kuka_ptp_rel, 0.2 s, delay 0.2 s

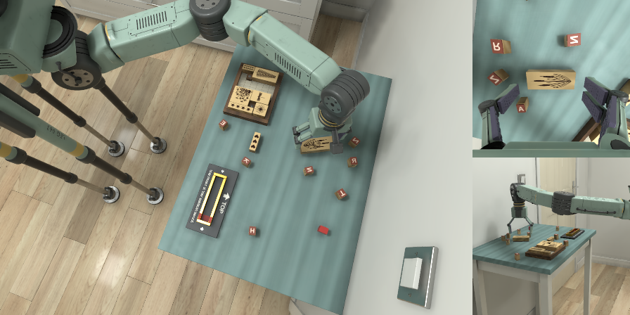R joints -18 97 87 66 85 96 36, 840 -165 53, 0 0 -100, -100 -9 0, 108. Torso joints 620. Base. Camera 656 -459 832, -5 30 -95, 100 -1 -6

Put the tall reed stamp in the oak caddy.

PTP_REL {A1 -0.28, A2 -0.92, A3 0.62, A4 0.59, A5 0.56, A6 -0.98, A7 -0.21}
